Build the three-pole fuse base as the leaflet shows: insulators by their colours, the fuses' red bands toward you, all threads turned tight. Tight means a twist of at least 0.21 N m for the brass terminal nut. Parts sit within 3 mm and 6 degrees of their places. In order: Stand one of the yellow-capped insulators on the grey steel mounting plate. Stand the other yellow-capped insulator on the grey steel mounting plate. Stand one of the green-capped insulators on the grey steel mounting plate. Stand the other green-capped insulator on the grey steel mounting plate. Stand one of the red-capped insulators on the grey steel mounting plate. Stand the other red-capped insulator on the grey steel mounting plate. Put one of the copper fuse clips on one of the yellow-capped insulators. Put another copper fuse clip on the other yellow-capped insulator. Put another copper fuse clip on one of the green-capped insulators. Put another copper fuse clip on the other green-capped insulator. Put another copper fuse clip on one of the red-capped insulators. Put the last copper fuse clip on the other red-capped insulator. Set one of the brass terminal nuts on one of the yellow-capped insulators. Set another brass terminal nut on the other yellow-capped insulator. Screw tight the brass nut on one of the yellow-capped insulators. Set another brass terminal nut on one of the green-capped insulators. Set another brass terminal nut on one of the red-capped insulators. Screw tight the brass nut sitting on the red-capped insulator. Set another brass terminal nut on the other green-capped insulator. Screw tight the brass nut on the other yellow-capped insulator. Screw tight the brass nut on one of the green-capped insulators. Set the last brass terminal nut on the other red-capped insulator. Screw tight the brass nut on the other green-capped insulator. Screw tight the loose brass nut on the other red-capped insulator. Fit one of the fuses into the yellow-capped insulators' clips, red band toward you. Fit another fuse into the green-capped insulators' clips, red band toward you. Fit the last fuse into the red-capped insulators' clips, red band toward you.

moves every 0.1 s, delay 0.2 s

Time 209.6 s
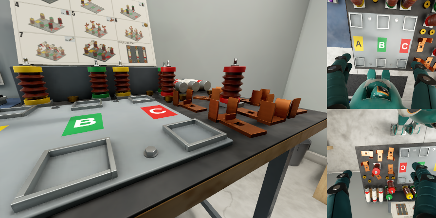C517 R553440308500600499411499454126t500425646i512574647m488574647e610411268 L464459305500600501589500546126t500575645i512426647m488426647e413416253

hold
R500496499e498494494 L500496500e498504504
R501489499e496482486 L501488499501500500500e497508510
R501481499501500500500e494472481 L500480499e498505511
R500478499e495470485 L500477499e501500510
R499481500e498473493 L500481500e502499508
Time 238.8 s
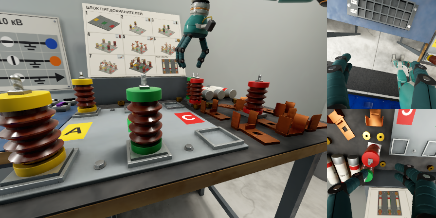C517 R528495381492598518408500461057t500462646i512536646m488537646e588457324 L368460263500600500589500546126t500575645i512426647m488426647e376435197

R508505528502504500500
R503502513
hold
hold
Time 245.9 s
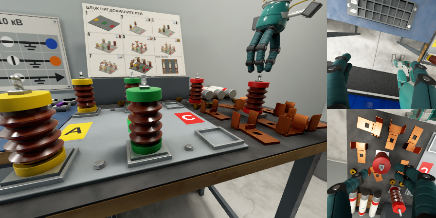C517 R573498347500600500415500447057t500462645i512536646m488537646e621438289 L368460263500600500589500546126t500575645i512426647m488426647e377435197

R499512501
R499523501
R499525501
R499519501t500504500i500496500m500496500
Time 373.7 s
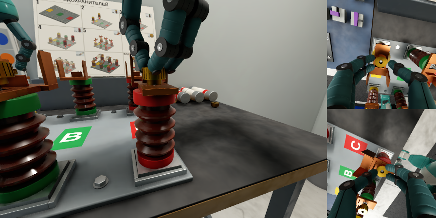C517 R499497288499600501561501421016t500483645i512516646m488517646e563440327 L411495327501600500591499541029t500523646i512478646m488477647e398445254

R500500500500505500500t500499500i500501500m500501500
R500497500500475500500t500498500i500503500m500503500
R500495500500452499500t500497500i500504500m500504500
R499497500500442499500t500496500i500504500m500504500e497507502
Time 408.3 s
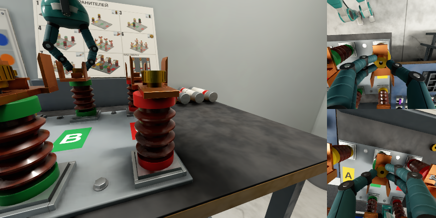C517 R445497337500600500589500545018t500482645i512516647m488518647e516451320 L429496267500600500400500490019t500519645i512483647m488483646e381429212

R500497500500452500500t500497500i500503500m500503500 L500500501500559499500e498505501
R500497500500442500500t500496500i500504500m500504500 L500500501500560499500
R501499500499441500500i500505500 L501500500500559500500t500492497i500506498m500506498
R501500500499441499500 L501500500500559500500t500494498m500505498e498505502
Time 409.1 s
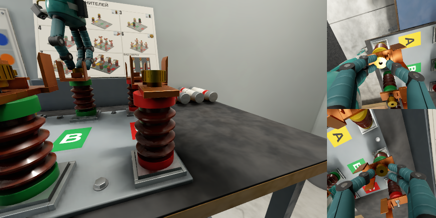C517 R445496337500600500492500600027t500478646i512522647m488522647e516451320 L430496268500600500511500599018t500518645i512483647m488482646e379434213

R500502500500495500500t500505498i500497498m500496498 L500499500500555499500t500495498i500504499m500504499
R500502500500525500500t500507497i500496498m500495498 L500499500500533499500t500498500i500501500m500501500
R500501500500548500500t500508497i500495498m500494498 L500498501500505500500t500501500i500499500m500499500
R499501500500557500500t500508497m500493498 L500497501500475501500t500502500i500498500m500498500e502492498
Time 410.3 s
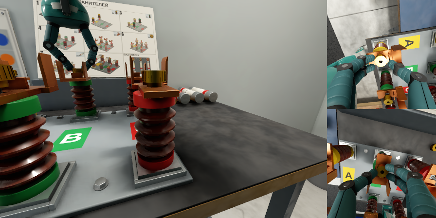C517 R445497337499600500589501545017t500483645i512516646m488518647e516451320 L430495268500600501480500598028t500523646i512478647m488478647e379432212

R500496500500452500500t500496500i500503500m500503500 L500500500500441501500
R500497499500443500500 L500502500500441501500e503493499
R500499499500441499500i500504500m500503500 L500503499500441500500t500495500i500505500m500504500
R501500500500441499500t500498500 L500503499500441500500i500506500m500505500
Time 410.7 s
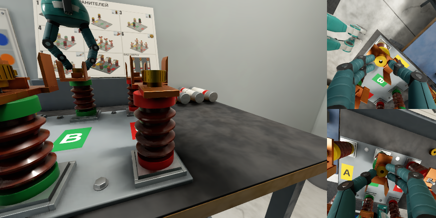C517 R445496337499600500573501569021t500480645i512518646m488520647e516451320 L429495268500600501411499546028t500523646i512478647m488478647e380430212

R500500500499441500500t500503500i500496500m500495500 L500502499500445500500t500495500m500505500e503494499
R501503500499440500500t500504500i500496500 L500501499500467500500t500499500i500502500m500502500
R501505500500444500500i500495500 L501501500500495500500t500495498i500502499m500502499
R500504501500468500500t500504500i500497500m500496500 L500501501500525500500t500492497i500505498m500505498
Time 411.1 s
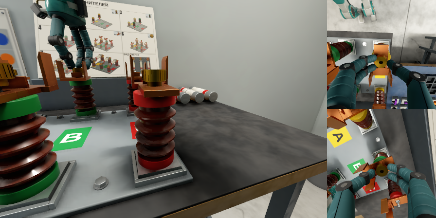C517 R445496337500600500493500600026t500478645i512520646m488522647e516451320 L429496267500600500407500463021t500520646i512482647m488481647e381427211

R500501500500491499500t500502499m500498499 L500500501500544500500t500489496i500507498m500506498
R500501500t500506498i500497499m500495498 L500500501500532500500i500506498m500506498
R500501500500501500500t500509497i500494498m500492497 L500500501500512500500i500507498m500507498
Rt500506498i500496498m500495498
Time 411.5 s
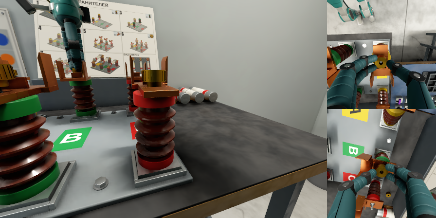C517 R445497337500600500445500584019t500481645i512516647m488518647e516452320 L429496267499600500401500488019t500519645i512483646m488482646e381429212

Rm500495498
L500500500
Ri500497499
R500501501
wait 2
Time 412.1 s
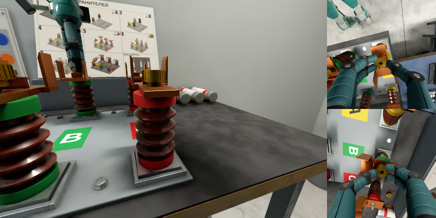C517 R445497337500600499446501584018t500481645i512516646m488518646e516452320 L429496267499600500400499498018t500519645i512484647m488483646e381429212

R500501501500525500500t500507498i500496499m500493498 L500500501500525500500e500500500
R499501500500550500500t500508497i500495498 L500500501500550499500
R499501500501559501500 L501500501500559499500
R499501500501559501500t500509497i500495498m500492498 L501500501500559500500e498504502
R499501501500559501500 L501500501500559500500
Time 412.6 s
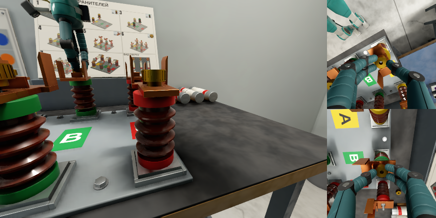C517 R445497337500600499479501598018t500481645i512515646m488517646e516452320 L429496268500600501406500534018t500519645i512483647m488483646e380430212

R499501501500559500500 L501500501500559500500
R499502501500559500500t500507498i500496499 L500500501500559499500e499505502
R499501501501555500500t500505498i500497499m500494498 L500500500500559499500
R500501500501533500500t500502500i500499500m500498500 L501500500500559500500
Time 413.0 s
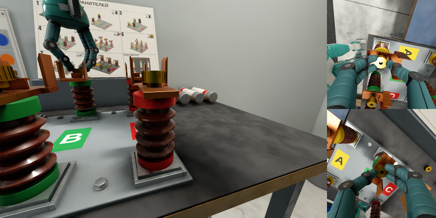C517 R445497337500600500563501578017t500482645i512515646m488518647e516451320 L430496268500600501467499594018t500518645i512483647m488482646e379433213

R500500500500505500500t500499500i500501500m500501500 L501500500500560500500e499505503
R500498500499475500500t500497500i500502500m500502500 L500500500500560500500
R500497500500452500500t500496500i500503500m500503500 L500500500500555499500t500493497i500505498m500506498
R500498499500442500500 L500499500500532500500t500498499i500502499m500502499
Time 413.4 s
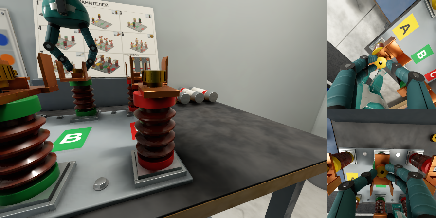C517 R445497337500600500592500540018t500482645i512516646m488519647e516451320 L430496268500600500553500585018t500518645i512483647m488482646e379435213

R501499500500441499500i500503500m500503500 L500498500500505500500t500501500i500499500m500499500
R501500500499441499500t500499500i500503500 L500497501500475500500t500502500i500498500m500498500e502493498
R500500500499441500500t500503501i500497501m500494500 L500495501500452500500t500503500i500496500m500497500
R500503500499441500500m500494500 L500497500500443501500t500504500i500496500m500497500
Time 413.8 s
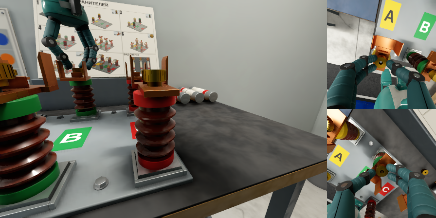C517 R445496337500600500536500593025t500478645i512519646m488521647e516451320 L430496268500600500586500551020t500519645i512483647m488481647e378436214

R501505500500445500500t500504500 L499499500500441501500i500496500e502494498
R500503500500468500500t500502499i500499499m500498499 L499500500500441500500
R500501501500496500500t500505498i500497498m500496498 L500500500500441500500
R500501500500525500500t500508497i500496498m500494497 L499500500500441500500e503493498
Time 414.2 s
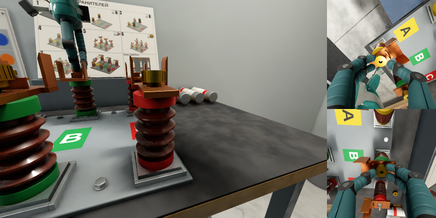C517 R445497337500600499452501588020t500480646i512517647m488518647e516452320 L430495268500600500524500597027t500523645i512479647m488478647e379433213

R500500500500548500500m500494498 L499500500500441501500
R499500500501557500500t500507498 L500500500500441501500
R499500500501559500500 L500501500500440500500e503494499
R499500500501559501500 L499502499500441500500
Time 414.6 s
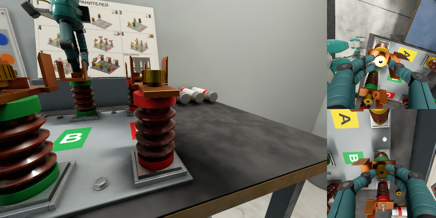C517 R445497337500600499479501598019t500481645i512516646m488517646e516452320 L429494268500600501440499580028t500523645i512477647m488478647e380431212

R499500501500560501500 L499503499500441500500t500496500i500505500m500504500
R499500501500560501500 L500504499500441500500t500495500m500505500e503494499
R499500501500555500500 L500503500500444500500i500505500m500505500
R500500500500534500500t500507498m500492498 L501501500500465500500t500496500i500505500m500505500
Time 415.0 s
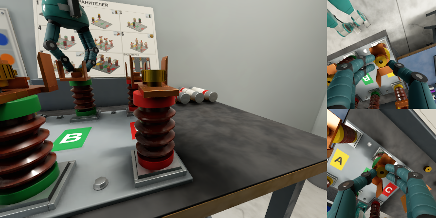C517 R445497337499600500563501578018t500481645i512516646m488518647e516452320 L429495268500600500400500504027t500523645i512478647m488478647e381429211

R500500500500513500500i500496499m500492497 Lt500497499i500502499m500502499
Lt500493497i500504498m500504498
Rt500505498i500497499 Lt500490496i500505497m500506497
Rt500504499i500498500m500495499 Li500505498
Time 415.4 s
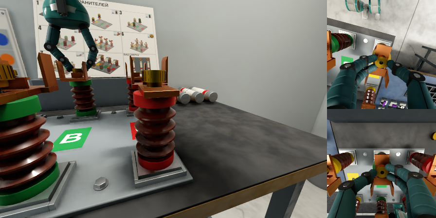C517 R445497337499600500594501535018t500482645i512516646m488518647e516451320 L429496267500600500412500452020t500520646i512483647m488482647e382427211

R500500500500498500500t500501500i500499500m500498500 L500500500500502500500i500506498m500507498
R500499500500492500500t500499500i500501500m500501500 L500500500500507500500t500490497
R500497500500472500500t500498500i500502500m500502500 L500500500500527500500
R500496500500452500500t500497500i500503500m500503500 L500500501500548500500
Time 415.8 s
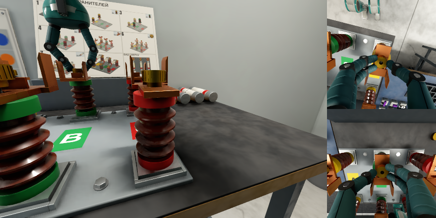C517 R445497337499600500593501538019t500481645i512516646m488519647e516451320 L429496267500600500411500454019t500519645i512483646m488483646e381427211

R500497499500443499500t500497500i500504500m500503500 L500500501500557500500e498505502
R501499499500441499500 L500500501500559500500
R501500500500441500500t500498500i500503500 L500500501500560499500e498505501
R501501501499441500500t500505500i500496500m500494499 L501500501500560499500
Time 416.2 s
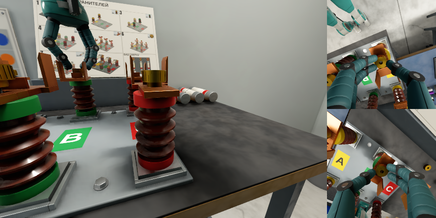C517 R445496337500600500546500589025t500478645i512520646m488522647e516451320 L429496268500600501403499522018t500518645i512483646m488483646e381429212

R500503500499441499500t500505500 L501500500500559500500
R500505500500445499500t500505500 L501500500500559500500e499504502
R501504500500467500500t500501500i500499500m500499500 L501500500500560500500
R501502501500495500500t500505498i500498499m500497499 L501500500500559499500
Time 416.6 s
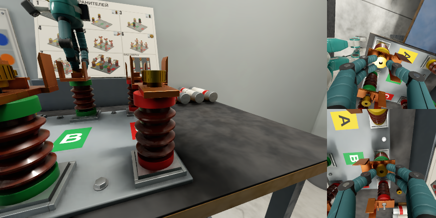C517 R445497337500600499461501592020t500481646i512518646m488518647e516452320 L430496268500600501457499590018t500518645i512483646m488483646e380432212

R500501501500525500500t500507498i500497499m500496499 L500500500500559499500e499504501
R499501500500548500500t500509497i500495498m500494498 L500500500500560500500
R499501500500558501500t500509497m500493498 L500500500500560500500
R499501501501560501500t500509497i500495499 L500500500500555499500t500494498i500504499m500505498
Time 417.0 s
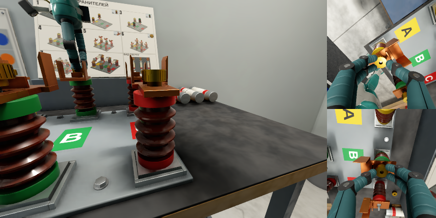C517 R445497337500600499468501595019t500481646i512516646m488518647e516452320 L430496268501600500542499591018t500518645i512483646m488483646e379434213

R499501501501560500500t500509497m500493498 L500500500500533500500t500498499i500502499m500502499e500501501
R499500501500560500500t500510497i500494499m500493498 L500499501500505500500t500501500i500499500m500499500
R499501501500559501500t500510496i500494498 L500497501500475500500t500502500i500498500m500498500
R499501501501554501500t500507497i500496498m500494498 L499496501500452500500t500504500i500496500m500497500
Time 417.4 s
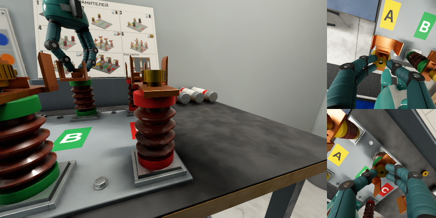C517 R445497337500600500554500584017t500482645i512516646m488517646e516452320 L430496268500600500587500549019t500519645i512483646m488482646e378436214

R500500501500533500500t500502499i500498499m500498499 L499497501500442501500m500497500e503491498
R500499501500506500500t500499500i500501500m500501500 L499499500500441501500t500503500m500497500
R500498500500475500500t500497500i500502500m500502500 L500500500500441500500i500498500
R500496500500452500500t500496500i500504500m500503500 L500500500500441500500t500501500
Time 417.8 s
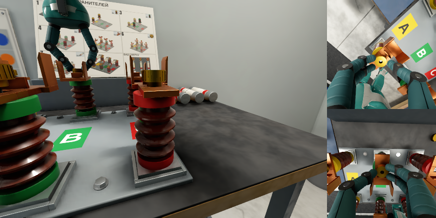C517 R445497337499600500593501538018t500482645i512516646m488518647e517451320 L430495268500600500535500594025t500522645i512479646m488479646e379434213

R500497500500442499500t500496500i500504500m500503500 L499500500500441501500e503493499
R500499499500441499500i500504500 L499500500500441501500
R501500499499441499500 L500500500500440500500
R501501500499441500500t500504500i500497500m500495500 L500500500500441500500e503493498
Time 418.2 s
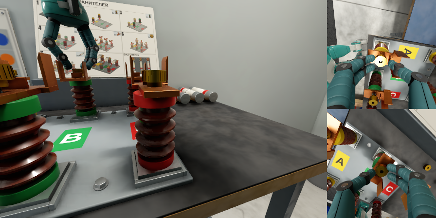C517 R445496337500600500546500589026t500478645i512520646m488521647e516451320 L429495268500600500449499586028t500523645i512478646m488478646e380431212

R500503500499441500500t500505500 L499502499500441500500
R501504500500445500500 L500504499500441501500t500496500i500503500m500504500
R500503500500467500500t500504500i500496500m500496500 L500504499500441501500i500504500m500505500e503494500
R500502501500495500500t500502499i500499500m500498499 L500502500500446500500t500496500e503494499
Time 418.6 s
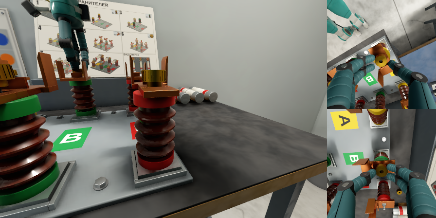C517 R445497337500600499461501592021t500480645i512519646m488518647e516452320 L429495268500600500401500514028t500523645i512478646m488478646e381429211

R499501500500525500500t500506497i500497499m500495498 L500501500500467500500t500496500i500504500m500505500
R499501500500548500500t500508497i500497499m500494498 L500501500500495500500t500501500i500504500
R499501500501558500500t500509497i500495498m500493498 L500501500500525500500t500497499i500501500m500502499
R499500500501559500500t500507498i500497499m500494498 L500501500500548499500t500493497i500503499m500504498
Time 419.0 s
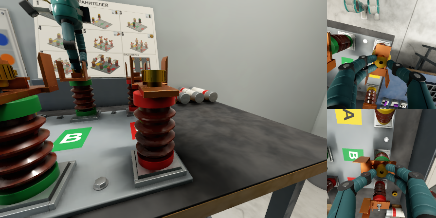C517 R445497337500600499468501595019t500481645i512517646m488517646e516452320 L429496268499600500411499455021t500520646i512482646m488482647e382427211

R499500501501559501500t500508498i500496499 L500500501500558499500t500489496i500505498m500506498e498505501
R499500501500559501500t500507498i500497499 L500500501500559500500
R499500501500559501500 L500500501500559500500i500507498
R499500501500555500500t500505498m500495498 L500501501500559499500m500505498e498505501
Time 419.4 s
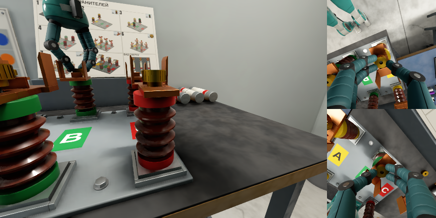C517 R445497337500600500553500585018t500482645i512516646m488517646e517452320 L429496268500600500403500523017t500518644i512483646m488484646e381429211

R499500501500533500500t500502500i500499500m500498500 L500501500500559499500i500507498
R500499500500505500500t500499500i500501500m500501500 L501501500500560500500t500493498m500506498
R500497500500475500500t500497500i500502500m500502500 L500501500500559500500t500496499i500505498m500503499e499505503
R500496500500452500500t500496500i500503500m500503500 L500501500500559500500t500497500i500503499m500502500
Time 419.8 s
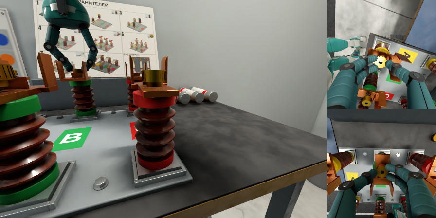C517 R445497337499600500593501538018t500482645i512517646m488518647e516451320 L429496268500600501457500590016t500517644i512483646m488485646e380431212

R500497500500443499500i500503500 L500501500500559499500
R500500500500441499500i500503500m500503500 L500501500500559499500e499505502
R500500500500441500500t500498500i500503500 L500501500500559500500
R501501500499441500500t500504500i500497500m500495499 L500501500500555500500t500498499i500502499m500502499
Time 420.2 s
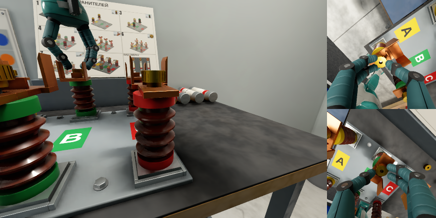C517 R445496337500600500546500589025t500478645i512520646m488521647e516451320 L430496268501600500543499590016t500517645i512483646m488484646e379434213

R501503500499440499500m500495500 L500501500500533500500t500499500i500501500m500501500
R500505500500445499500m500495500 L500500501500505500500t500501500i500499500m500499500
R500504500500468500500t500504500i500496500m500496500 L500498501500475500500t500502500i500498500m500498500e503493499
R500502501500495500500t500502499i500499500m500499499 L499496501500452500500t500504500i500496500m500496500
